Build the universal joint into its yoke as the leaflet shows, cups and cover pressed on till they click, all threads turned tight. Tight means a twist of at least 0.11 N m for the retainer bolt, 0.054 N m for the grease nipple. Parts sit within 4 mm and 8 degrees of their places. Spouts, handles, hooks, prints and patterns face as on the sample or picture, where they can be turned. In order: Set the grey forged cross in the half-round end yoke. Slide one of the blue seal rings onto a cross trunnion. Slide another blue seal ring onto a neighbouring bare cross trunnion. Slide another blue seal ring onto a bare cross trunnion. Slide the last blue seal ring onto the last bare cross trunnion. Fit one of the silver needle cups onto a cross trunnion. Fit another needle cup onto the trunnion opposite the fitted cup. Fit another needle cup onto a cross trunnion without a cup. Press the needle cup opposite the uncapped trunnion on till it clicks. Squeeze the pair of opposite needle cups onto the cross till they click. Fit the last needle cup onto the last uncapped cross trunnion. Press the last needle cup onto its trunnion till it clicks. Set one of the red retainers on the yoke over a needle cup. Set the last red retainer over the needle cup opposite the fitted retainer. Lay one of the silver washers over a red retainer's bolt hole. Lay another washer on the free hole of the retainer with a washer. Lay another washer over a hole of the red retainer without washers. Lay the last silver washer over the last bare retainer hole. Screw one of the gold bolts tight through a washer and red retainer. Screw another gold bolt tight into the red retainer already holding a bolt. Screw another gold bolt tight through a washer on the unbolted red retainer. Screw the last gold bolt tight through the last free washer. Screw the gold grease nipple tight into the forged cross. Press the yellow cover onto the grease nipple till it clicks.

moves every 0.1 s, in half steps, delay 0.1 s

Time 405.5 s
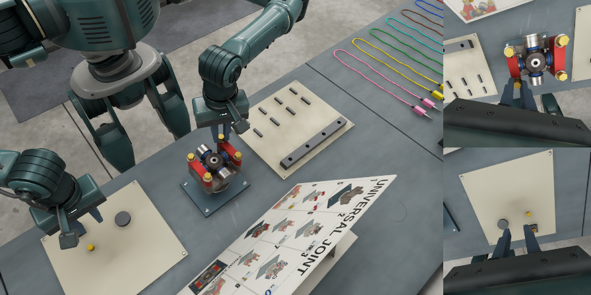C556 R437656307500600500422500437027e363588317 L505646354500600500400500497014e545597418

L500500496500622500500
L502500496500622500500
L502500496500622500500
L502500496500622500500
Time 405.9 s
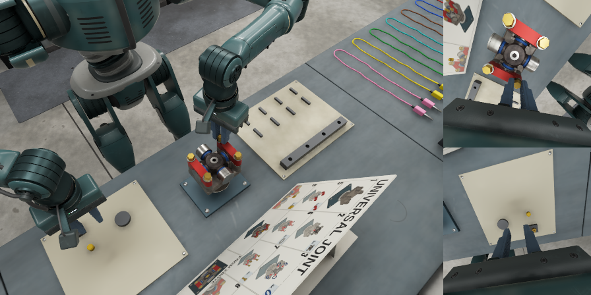C556 R436656307500600500422500437027e363588317 L505646354500600499425500566014e545597418

L502500496500622498500
L502500496500620498500
L502500496502620498500
L502500496502622500500
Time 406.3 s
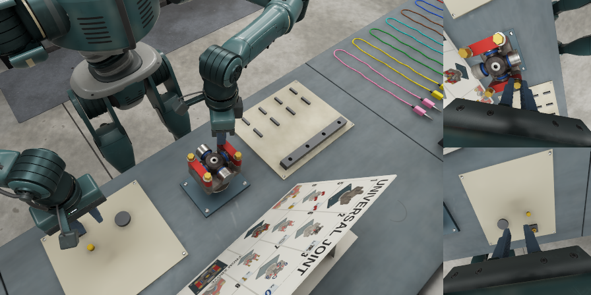C556 R436656307500600500422500437027e363588317 L505646354500600499511501599014e545597418

L502500496500622500500
L502500496500620500500
L502500496500614498500
L502500496500586498497
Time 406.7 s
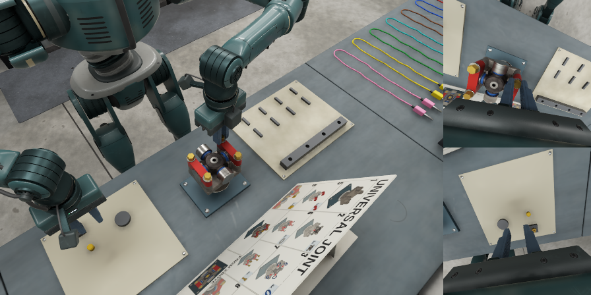C556 R436656307500600500422500437027e363588317 L505646354500600500582501558014e545597418

L502500496500554500500
L500500496500534500500
L500500496500528500500
L500500496498518500500
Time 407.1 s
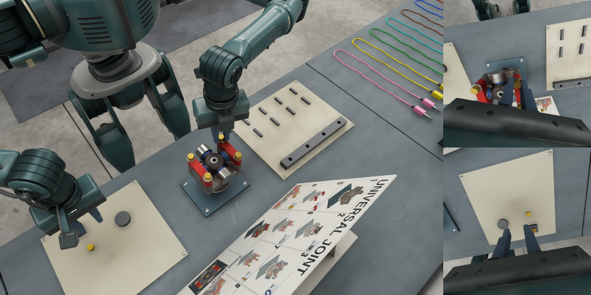C556 R437656307500600500422500437027e363588317 L505646354500600500597500525014e545597418

L500500496498510500500
hold
hold
L500500500500500500500
